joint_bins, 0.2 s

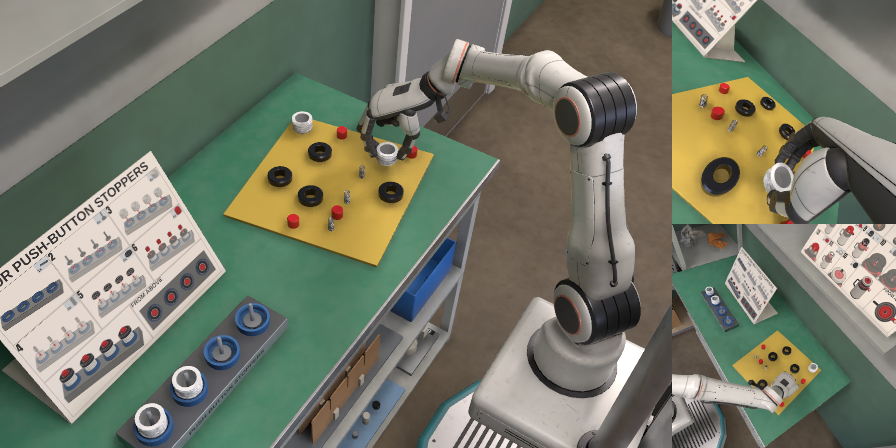R joints 34 19 100 31 51 -93, 628 -232 65, 3 1 -100, 95 30 3, 41, tips 22 34 177, 34 96 178, 9 97 178, -14 57 84, -30 58 76. Torso joints 373. Base. Camera 15 884 1201, 38 -56 -74, -83 -56 0

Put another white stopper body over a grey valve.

123 116 125 115 137 144 50 128 128 128 128 128 128 128 128 128 128 128 126 128 129 127 128 128 128 128
